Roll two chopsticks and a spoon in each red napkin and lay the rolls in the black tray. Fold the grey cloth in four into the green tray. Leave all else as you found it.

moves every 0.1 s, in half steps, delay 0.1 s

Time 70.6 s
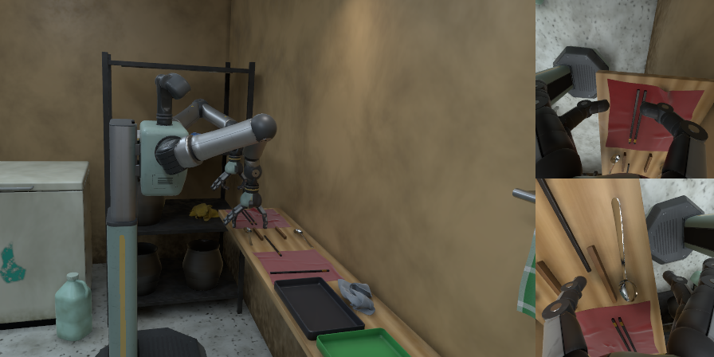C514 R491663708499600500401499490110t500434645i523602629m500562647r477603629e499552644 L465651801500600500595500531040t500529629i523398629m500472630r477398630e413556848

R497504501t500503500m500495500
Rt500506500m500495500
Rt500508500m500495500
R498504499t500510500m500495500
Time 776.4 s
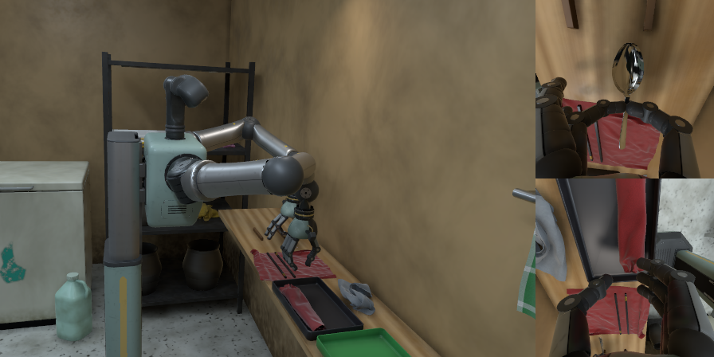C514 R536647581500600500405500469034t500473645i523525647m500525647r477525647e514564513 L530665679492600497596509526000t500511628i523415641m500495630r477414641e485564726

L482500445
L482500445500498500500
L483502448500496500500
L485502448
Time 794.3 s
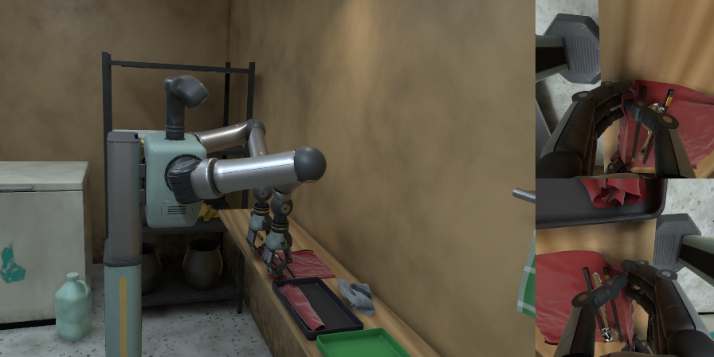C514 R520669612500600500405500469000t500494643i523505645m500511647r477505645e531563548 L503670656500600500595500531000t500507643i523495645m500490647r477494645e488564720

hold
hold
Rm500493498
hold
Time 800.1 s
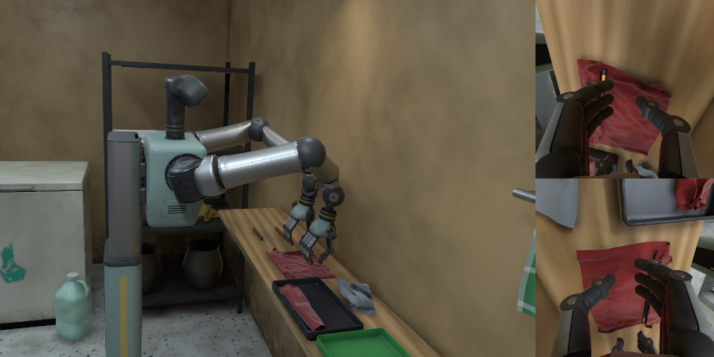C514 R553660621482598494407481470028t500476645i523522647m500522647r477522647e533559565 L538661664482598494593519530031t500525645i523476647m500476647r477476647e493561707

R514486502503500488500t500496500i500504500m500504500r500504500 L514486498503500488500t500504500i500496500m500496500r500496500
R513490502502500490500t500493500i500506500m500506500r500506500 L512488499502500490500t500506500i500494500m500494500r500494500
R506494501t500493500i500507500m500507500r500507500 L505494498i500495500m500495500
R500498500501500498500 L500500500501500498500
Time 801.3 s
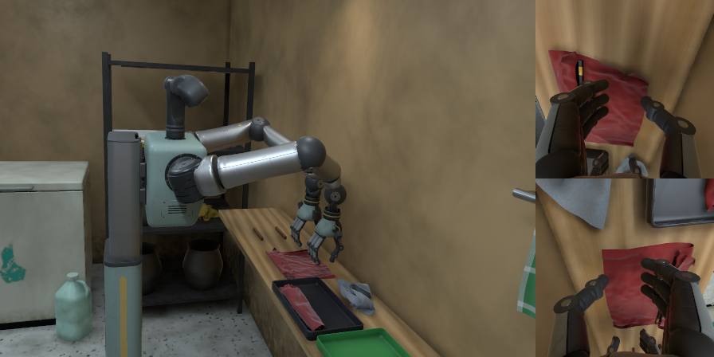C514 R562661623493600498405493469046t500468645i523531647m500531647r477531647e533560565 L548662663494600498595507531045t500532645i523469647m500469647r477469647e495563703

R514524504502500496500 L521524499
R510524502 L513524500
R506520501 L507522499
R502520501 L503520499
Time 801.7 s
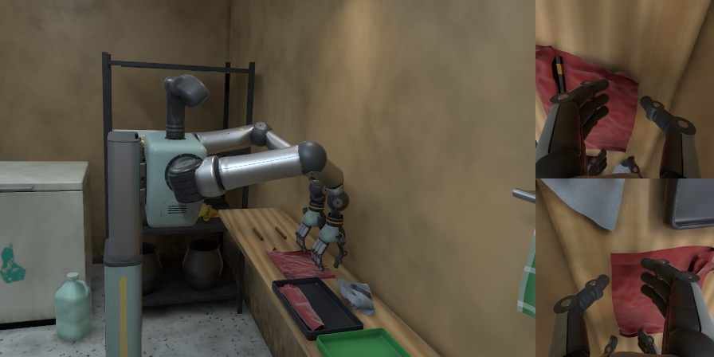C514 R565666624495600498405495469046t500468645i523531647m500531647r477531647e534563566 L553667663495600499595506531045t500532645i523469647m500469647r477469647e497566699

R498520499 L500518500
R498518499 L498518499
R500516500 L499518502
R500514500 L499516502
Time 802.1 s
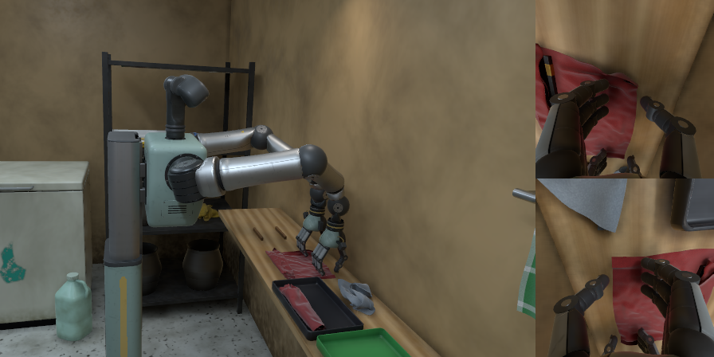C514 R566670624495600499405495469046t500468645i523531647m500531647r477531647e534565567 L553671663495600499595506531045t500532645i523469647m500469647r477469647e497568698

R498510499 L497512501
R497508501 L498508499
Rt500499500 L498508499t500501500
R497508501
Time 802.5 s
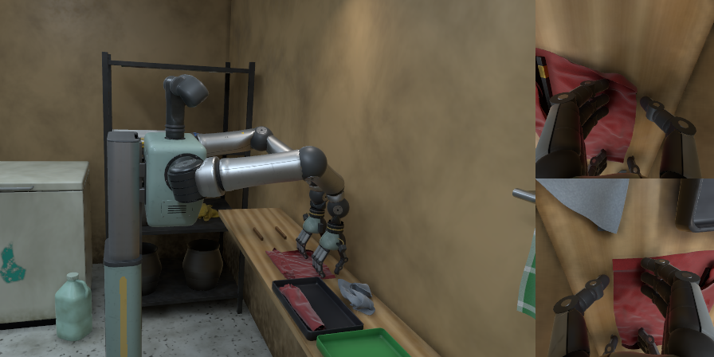C514 R566672624496600499405496469045t500468645i523531647m500531647r477531647e535566567 L554672663496600499595505531045t500532645i523469647m500469647r477469647e497570698

Rt500498500 Lt500502500
L496508500
hold
Lt500503501
Rt500500501i500498500m500498500r500498500 Lt500500501i500502500m500502500r500502500
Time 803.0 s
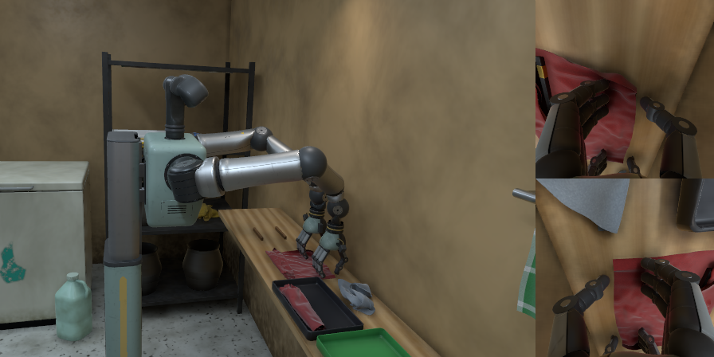C514 R566672624496600499405496469045t500469644i523531647m500531647r477531647e535566567 L554673663496600499595504531045t500532644i523469647m500469647r477469647e497570698

R496506500t500502500m500498499r500498499 Lt500498500r500502499
R494506499t500506499i500496499m500496499r500496499 L494508499t500494499i500504499m500504499r500504499
R492508498t500509498i500495499m500495499r500495499 L492508498t500491498i500505499m500505499r500506499
R490506498t500507499i500497500m500497500r500497500 L490506498t500493499i500503499m500503499r500504499
R488506497t500508499i500497500m500496500r500496500 L488506497t500492499i500504500m500504500r500504500
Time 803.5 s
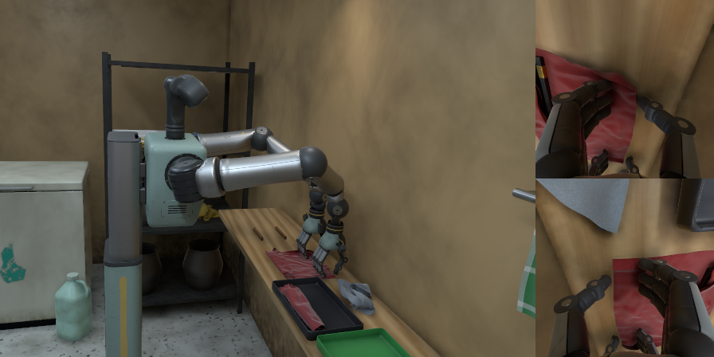C514 R566672624496600499405496469036t500473644i523527646m500527646r477527646e535566567 L553673663496600499595504531036t500527644i523474646m500474646r477473646e497570699

R490504498t500504500 L488506497t500493499i500504499m500504499r500504499
R490504498t500506499i500496499m500496499r500496499 L490506498t500493499i500504500m500504500r500504500
R490504498t500503500m500497500r500497500 L489504499t500494499i500504499m500504499r500504499
R490504498t500505499i500496499m500496499r500496499 L489504499t500495500i500504500m500504500r500503500
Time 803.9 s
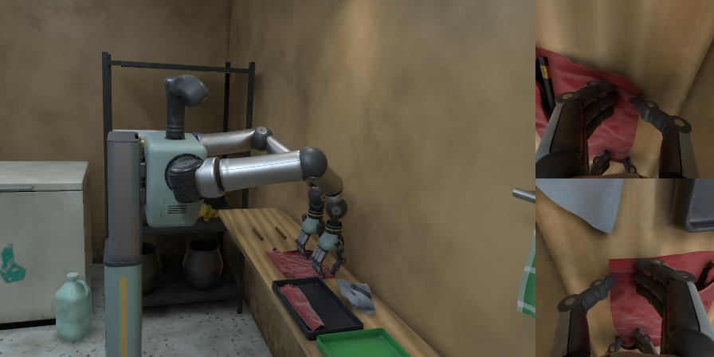C514 R564672623496600499405495469027t500478643i523524646m500523646r477523646e535566566 L552673662496600499595505531026t500521643i523478646m500478646r477478645e497570699

R490504498t500506499i500496500m500496500r500496500 L490504498t500496500r500503500
R490504498 L488504497t500496500i500503500m500503500r500503500
R490504498t500505500i500497500m500497500r500497500 L488504497t500496500i500503500m500503500r500503500
R490502498t500504500i500497500m500497500r500497500 L490504498i500503500m500503500r500503500
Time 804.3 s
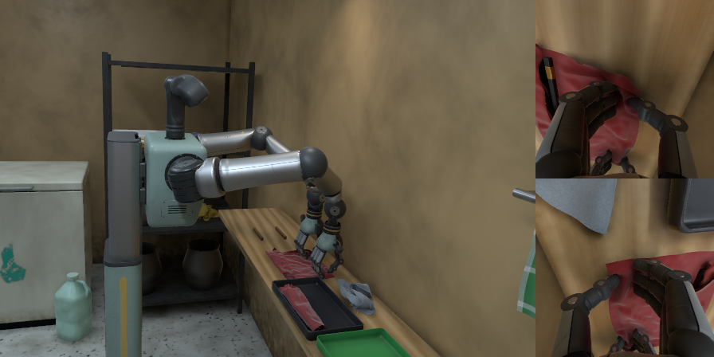C514 R563672623495600499405495469018t500483642i523520645m500519646r477519646e535566565 L550673662495600499595505531017t500516642i523482645m500482645r477481645e497569700

R490502498t500504500i500497500m500497500r500497500 L490502498t500497500i500503500m500503500r500503500
R492502498i500497500m500497500r500497500 L490502498t500497500i500503500m500503500r500503500
R493502497t500503500i500497500m500497500r500497500 L492502498t500497500i500503500m500503500r500503500
R493502497t500503500i500497500m500497500r500497500 L494502499t500497500i500503500m500503500r500503500
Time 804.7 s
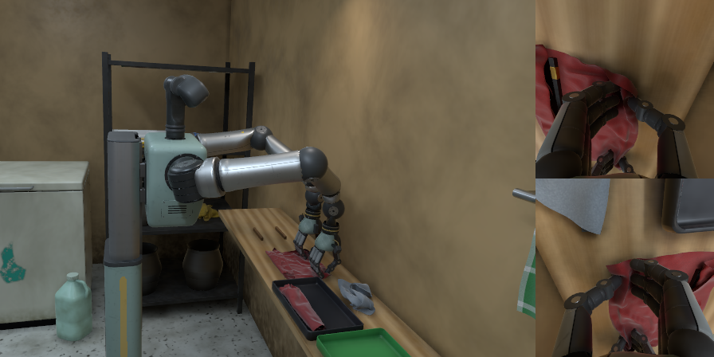C514 R562672622495600499405495469011t500487642i523516645m500515645r477515645e535566564 L549673661495600499595505531010t500513642i523485645m500485645r477485645e497569701

R494502499t500503500r500497500 L494502499t500497500r500503500
R494502499t500503500i500498500m500498500 L494502499t500497499i500502500m500503500r500503500
Rt500503500i500498500m500498500r500498500 Lt500497499i500502500
Rt500503499i500498500m500498500r500498500 L496502500t500497499i500502500m500502500r500502500
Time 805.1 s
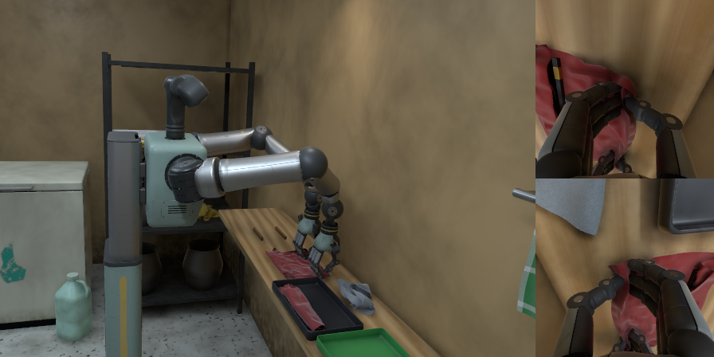C514 R561672622495600499405495469005t500490642i523513645m500512645r477512645e534566563 L548673661495600499595505531004t500510642i523488645m500489645r477488645e497569702

Rt500503499i500498500m500497500r500498500 Li500502500m500502500r500502500
Ri500498500r500498500 Lt500498500i500502500r500502500
R497502501i500498500r500498500 Lt500498500m500502500
Rt500502500i500498500m500498500 Lt500498500i500502500r500502500
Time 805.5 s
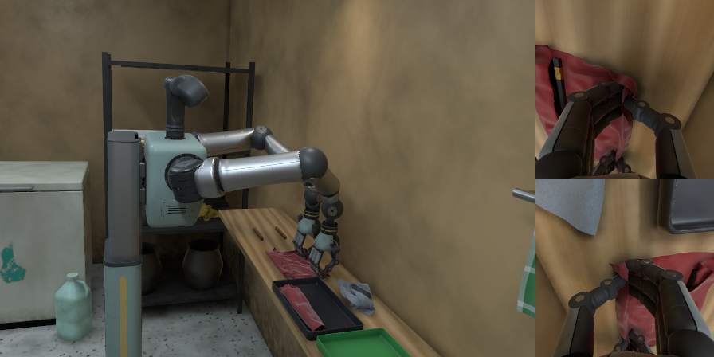C514 R560672622495600499405495469000t500492642i523510645m500510645r477510645e534566563 L548673661495600499595505531000t500508642i523491645m500490645r477491645e496569702

Rt500502500r500498500 Lt500497500
R498502499t500503500i500498500m500498500 Li500502500m500503500
Rt500503499m500497499 Lt500497499r500502499
Ri500498500r500498499 Lt500497499i500502500m500504499r500502500
Rt500504499m500496499 Lt500496499
hold
Rr500499500 Li500501500m500505499r500501500
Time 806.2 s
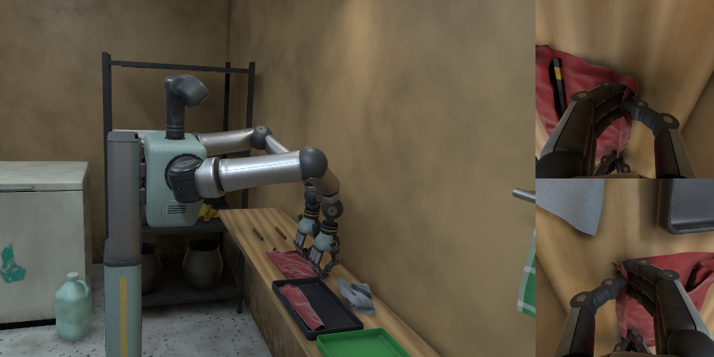C514 R560672622495600499405495469000t500493642i523507645m500510646r477507645e534566563 L548673661495600499595505531000t500507643i523494645m500490646r477494645e496569702

Ri500499500
Rm500495499 Li500501500r500501500
R497502501i500499500r500499500 Lt500495498
R496496500 L496498500m500506498
R494488499t500504498i500499500r500499500 L493490501i500501499
R492482498m500494498e495482497 L491482500r500501499
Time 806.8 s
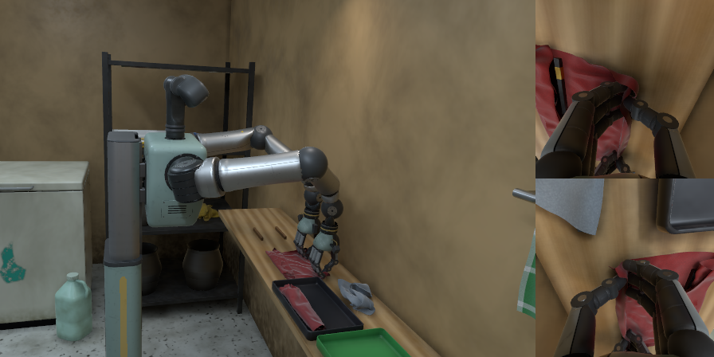C514 R560672622495600498405495469000t500493643i523506645m500510647r477506645e534565563 L548672661495600499595505531000t500507643i523495645m500490646r477495645e496568702

R490478498t500504498r500499500 L489478499i500501500e493478506
R492480498 L489478499r500501500
R494484499 L493482501
R496492498
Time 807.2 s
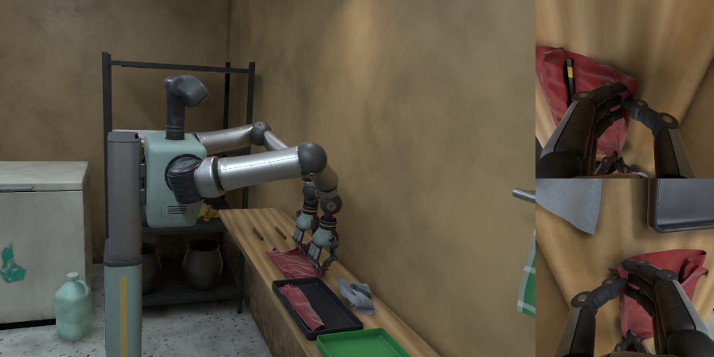C514 R559667621495600499405495469000t500493643i523506645m500510647r477505645e533562562 L546668661495600499595505531000t500507643i523495645m500490646r477495644e495565703

R498498499 L497500501
hold
hold
R488492497 L489492499499500497500
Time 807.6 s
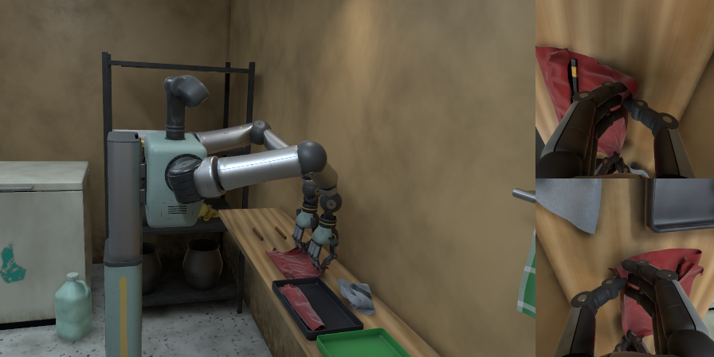C514 R559666621495600499405495469000t500493643i523506645m500510647r477505645e533561561 L546667661495600499595505531000t500507643i523496645m500490646r477495645e495564704

R480484495502500496500 L479484497500500496500
R474478494 L473478496502500496500
R470476493500500496500 L469478496502500496500
R469478490501500494500 L467480495502500496500
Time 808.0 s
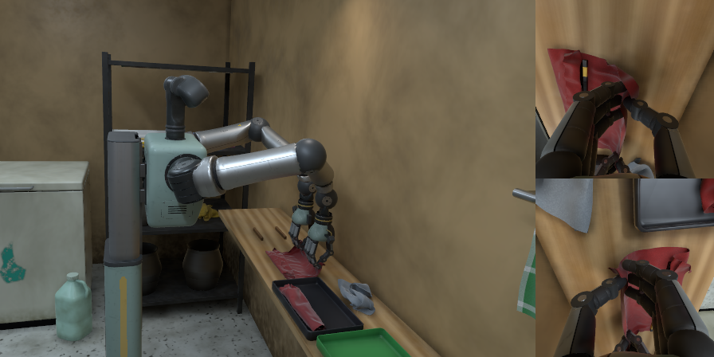C514 R554662620497600499405497469000t500493643i523506645m500510647r477505645e532559558 L542663660497600499595503531000t500507643i523496645m500490646r477495645e493562707

R468480489503500495500 L466484497503500495500
R466484488502500496500t500505498 L466486497
R466488488500500496500 L464490496502500496500
R464492487500500496500 L463494498502500496500
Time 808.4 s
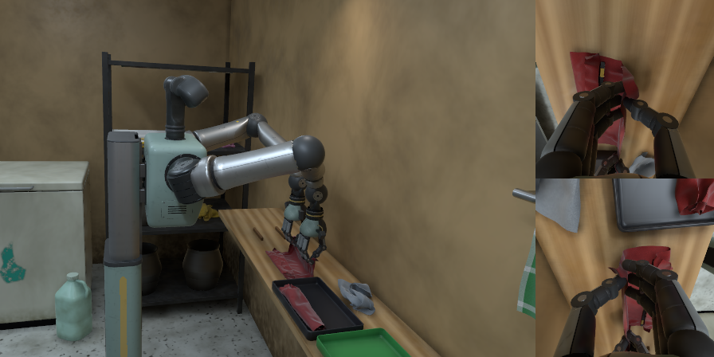C514 R547658618502600501405502469000t500494643i523506645m500510647r477506645e530556551 L534659659501600500595498530000t500507643i523496645m500490646r477495645e490558712

R462494487502500496500i500499500 L463496498502500496500
R462496487502500496500 L463498498502498496500
R464498487 L462500495502498496500
R462502487500500496500e494492488 L462504495502500496500e492490507
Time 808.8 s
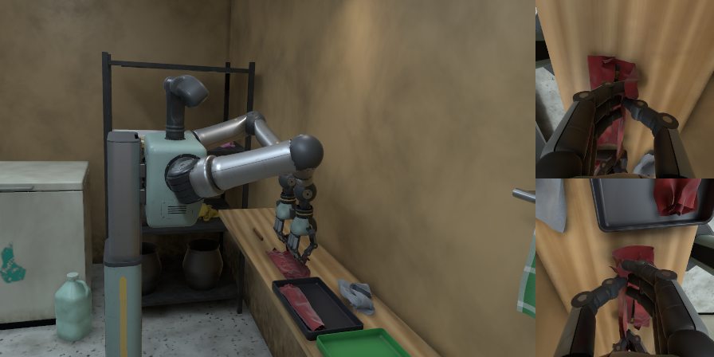C514 R539656615505600502405505469000t500494643i523505645m500510647r477506645e529555547 L526658657505600501595495531000t500507643i523496645m500490647r477494646e488556715

R463508485e494494488 L462508495502500496500
R463514485502500496500 L461514495503500495500
R465518486502502496500 L462518495
R467520486500502496500 L465520494502500496500
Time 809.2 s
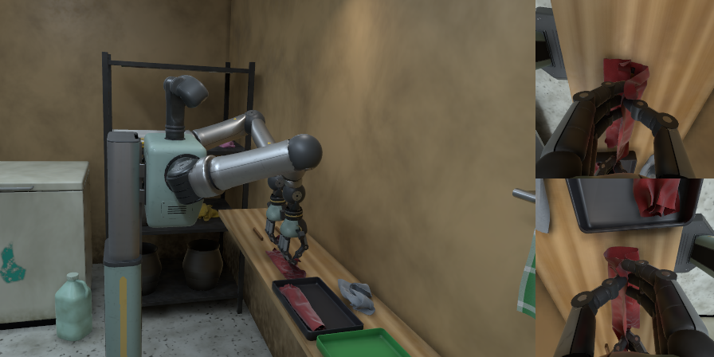C514 R531659613508600503405509469000t500494643i523505645m500510647r477506645e528555544 L519660656508600502595491531000t500507643i523496645m500490647r477494646e488556715

R468522487500500496500 L467520495502500496500
R472522489 L469520496502500496500
R475522488499500497500 L473522496
R475524488500500496500 L478522496501500498500
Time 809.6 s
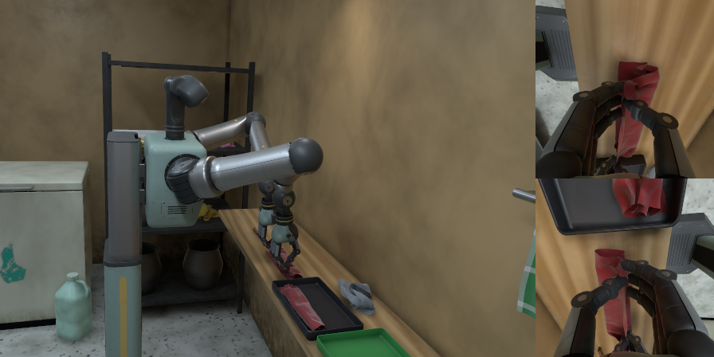C514 R526662611510599504405511469000t500494643i523505645m500510647r477506645e528557544 L513664654511599503595489530000t500507643i523496645m500490647r477494646e488557715

R478524490 L477522498502500496500
R480522491501500498500 L478520499
R482520491 L483518499503498499500
L490512502
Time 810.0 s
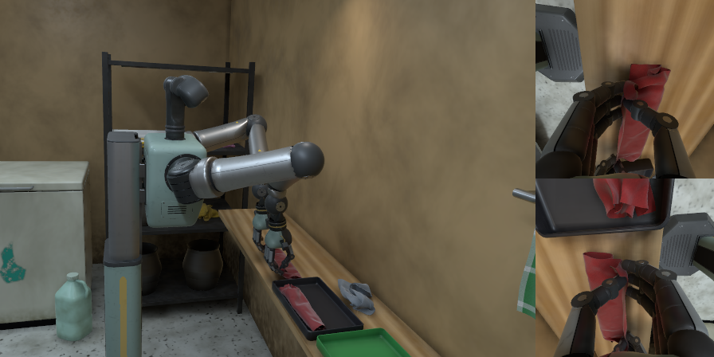C514 R522667610513599505406513469000t500494643i523505645m500510647r477506645e529560544 L509668653513599503594486530000t500507643i523496645m500490647r477494646e490560713

hold
hold
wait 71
R497504496 L496506503
R496508498498500499500 L497508501
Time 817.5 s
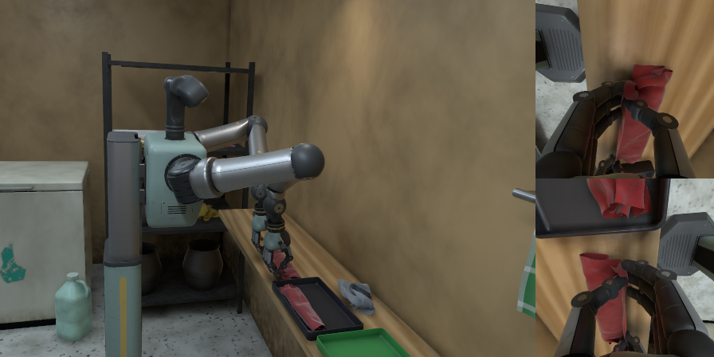C514 R521667610513599505406514469000t500494643i523505645m500510647r477506645e530561544 L509668652513599504594486531000t500507643i523496645m500490647r477494646e490560713

R496508498 L496508498
R496506498 L496506500
R494506499t500502499i500501500m500495498r500499500 L494506499t500497499i500499500m500505498r500501499
R494504499t500497501i500504501m500498499r500503501 L492506498t500502501i500496501m500502499r500498500
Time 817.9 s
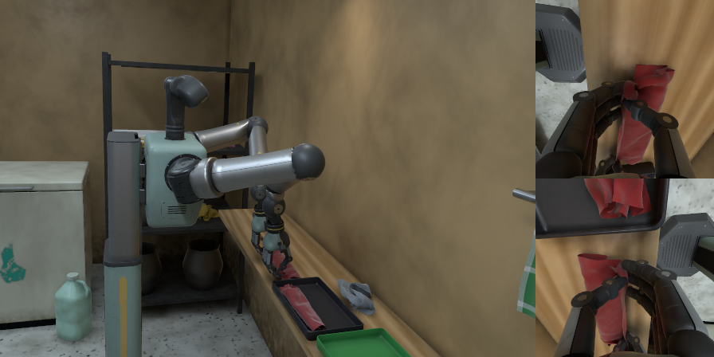C514 R521669609513599504406514469000t500494643i523505645m500510647r477506645e530561546 L508669652513599504594486531000t500507643i523496645m500490647r477494646e491561712

R493504497t500493502i500507502m500501500r500506501 L491504500t500507502i500493502m500498500r500494501
R493504497r500505501 L491504500t500506502m500499500r500495501
R490502498t500492502i500506501m500504501r500506501e499492502 L490502498t500508502i500494501m500496501r500494501
R489502499t500496501i500503500m500502500r500502500 L488502497t500503501i500497500m500498500r500498500
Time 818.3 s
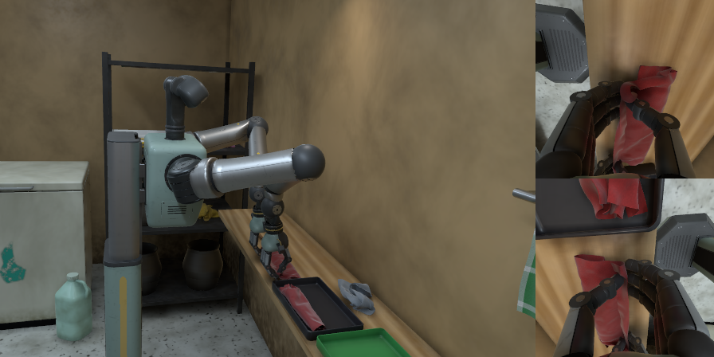C514 R520669609513599504406514469004t500489644i523510646m500511646r477510646e530562546 L507670652513599504594486531004t500511644i523490646m500489646r477490646e491561711

R489502499t500495501i500504500m500505500r500504500 L488502497t500505500i500495500m500496500r500496500
R488502497t500499500i500502500m500502500r500501500 L488502497t500501500i500499500m500499500r500499500
R488502497t500496500i500504500m500504500r500504500 L488502497t500504500i500496500m500496500r500496500
R488502497t500499500i500501500m500501500r500502500 L486502496t500502500i500499500m500499500r500499500
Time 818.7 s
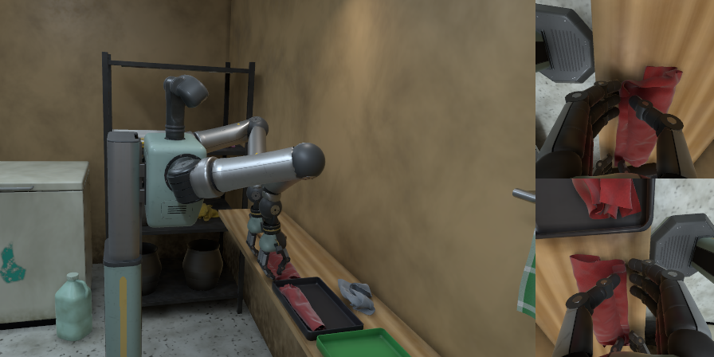C514 R517669608513599504406514469013t500484645i523515647m500515647r477514646e530561546 L505670651513599504594486531012t500516645i523486647m500486647r477486647e492561711

R487500498t500496500i500503500m500503500r500504500 L486502496t500504500i500496500m500496500r500496500
R484500497499500502500t500498500i500501500m500501500r500501500 L485502495499500502500t500501500i500499500m500499500r500499500
R483502494498500504500t500497500i500503500m500503500r500502500 L482500496498500504500t500503500i500497500m500497500r500497500
R485502495499500506500t500499500i500501500m500501500 L482500496497500505500t500502500i500499500m500499500r500499500
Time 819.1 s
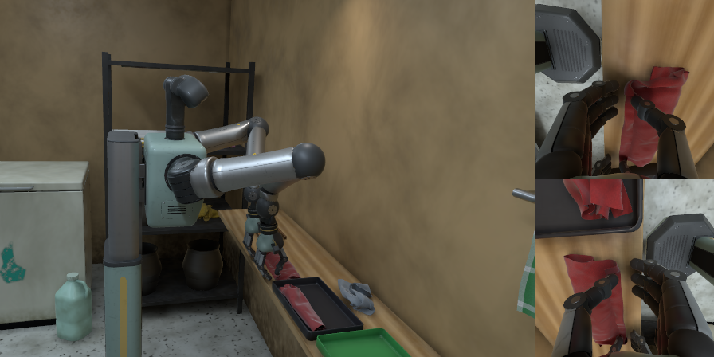C514 R515669608512599504406513469018t500481645i523517647m500517647r477517646e530561547 L502670650512599504594487531018t500518645i523483647m500483647r477483647e492562710

R486500496498500508500t500499500i500502500m500502500r500502500 L484500497497500507500t500502500i500498500m500498500r500498500
R490498498497500507500t500499500m500501500 L487498498498502508500
R496492500497500507500 L492492498498502510500e494490508
R497486501498500510500 L494486499496500509500
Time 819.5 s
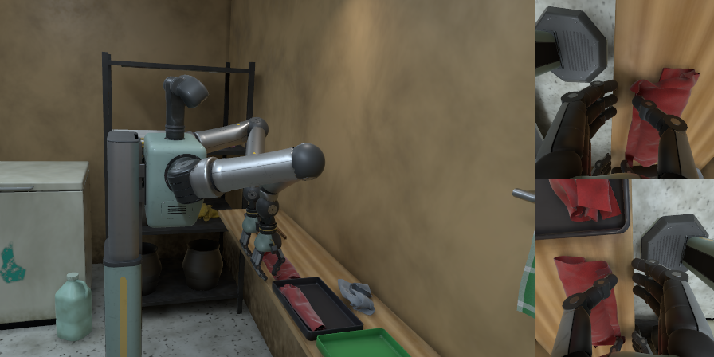C514 R512669607507600502405507469021t500480645i523519647m500519647r477519647e530561545 L499669649506600502595493530021t500520645i523481647m500481647r477481647e491561712

R497478501498500510500 L496480503497500507500
R500474500497500507500 L497476505498500508500
R505476503 L503476508
R514478504 L510476511
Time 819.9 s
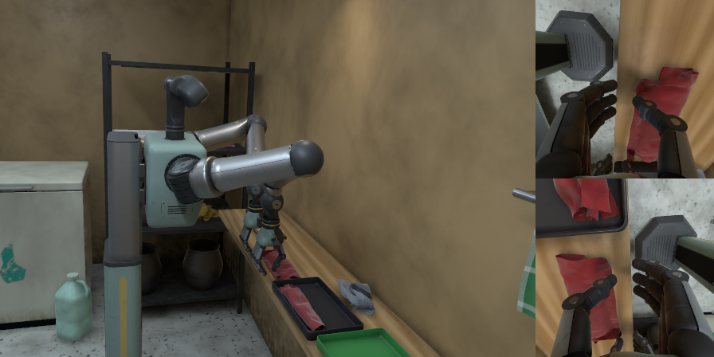C514 R512664607501600500405501469022t500479645i523519647m500519647r477519647e529558544 L498665650501600500595499531022t500520645i523481647m500481647r477481647e489559714

R523478507 L521478517
R531478508 L527480522
R535482510e495484497 L531480523
R538482509e494484499 L533480524
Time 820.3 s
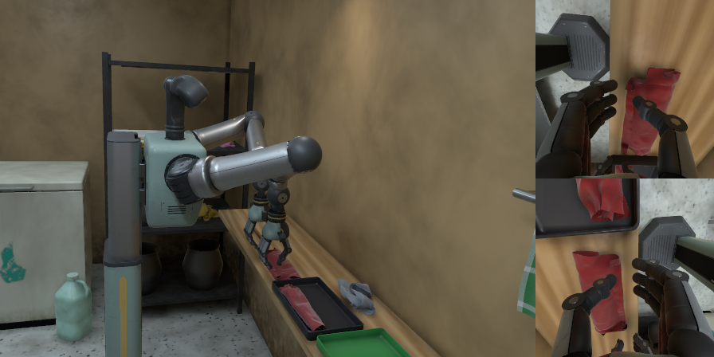C514 R517659608500600500405500469022t500479645i523519647m500519647r477519647e527555542 L503660653500600500595500531022t500520645i523481647m500481647r477481647e487556718

R533484509e496488500 L528486520
R525488508 L521488517
R514494504 L513492510
hold
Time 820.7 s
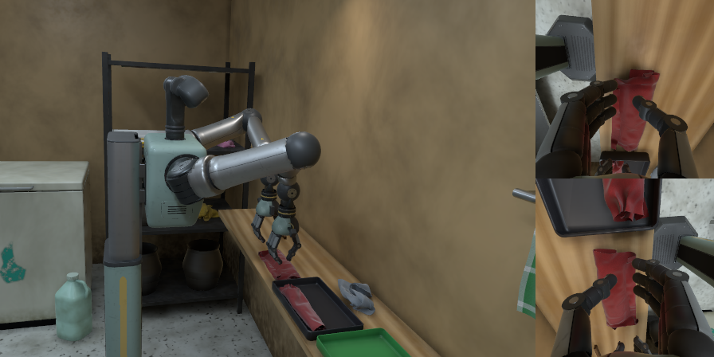C514 R525655610500600500405500469022t500479645i523519647m500519647r477519647e526553543 L509656658500600500595500531022t500520645i523481647m500481647r477481647e484554720

hold
R498502499
Lt500501500
Lt500508503i500488503m500492503r500488503
Lt500526506i500461504m500474505r500461504
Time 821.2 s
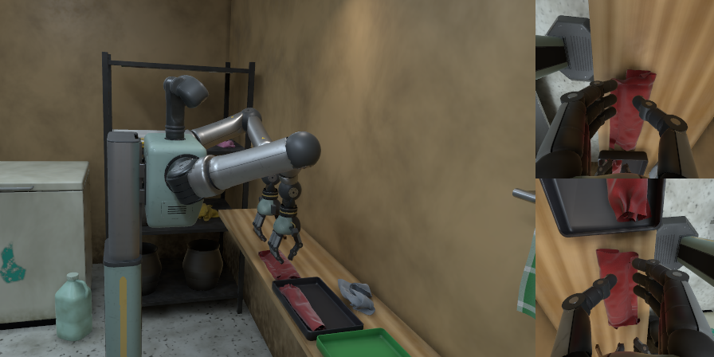C514 R526655610500600500405500469022t500479645i523519647m500519647r477519647e526553543 L510656658500600500595500531022t500521645i523481647m500481647r477481647e484554721

Lt500541503i500437494m500458502r500438494
Lt500545498i500434481m500455497r500434481
Li500454479m500469495r500454479
Lt500519495
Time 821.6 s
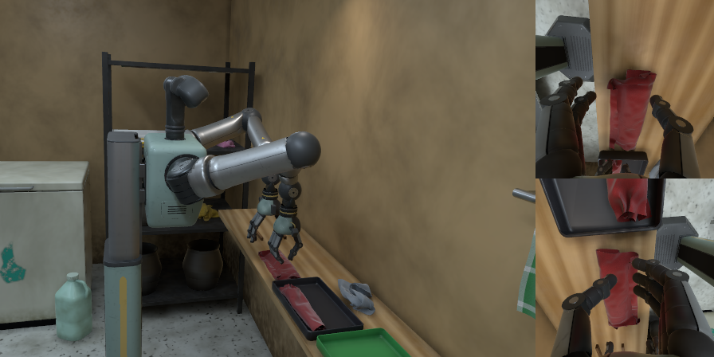C514 R526655610500600500405500469022t500479645i523519647m500519647r477519647e526553543 L510656658500600500595500531096t500555650i523422645m500442651r477422645e484554721

Lt500511496i500490492r500491493
Lr500496497
Lt500503498
Rt500492502i500512503m500508502r500511503 Lt500501499r500499499
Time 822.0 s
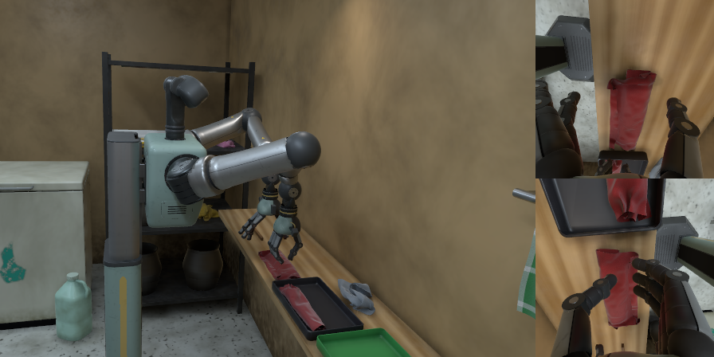C514 R526655610500600500405500469022t500479645i523519647m500519647r477519647e526553543 L510656658500600500595500531126t500575646i523398630m500427647r477398630e484554721

Rt500474506i500539504m500526505r500539504
Rt500459503i500562494m500543502r500563494
Rt500455498i500566481m500545497r500566481
Ri500546479m500531495r500546479
